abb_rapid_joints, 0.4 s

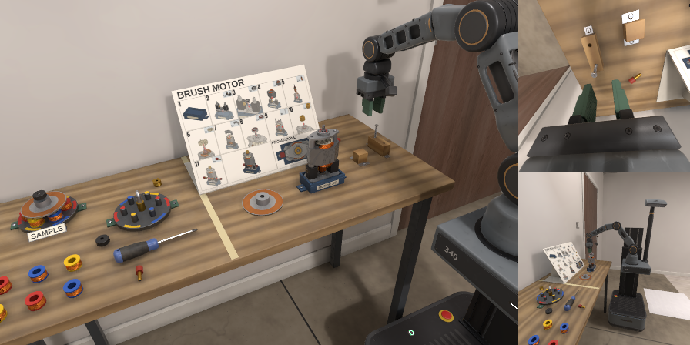R joints 89 32 84 0 65 3, 66 -512 138, 0 2 -100, 100 -4 0, 28. Torso joints 433. Base. Camera 777 345 634, -29 -78 -56, -92 39 -6
MoveAbsJ [89.3,32.1,84.2,-0.1,64.6,2.9], vmax, fine, tool0;
g_MoveTo 27.9;
Set_torso [433.2];
Set_base [0.0,0.0,0.0];

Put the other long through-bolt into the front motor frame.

MoveAbsJ [91.0,34.1,83.1,0.2,63.6,-11.1], vmax, fine, tool0;
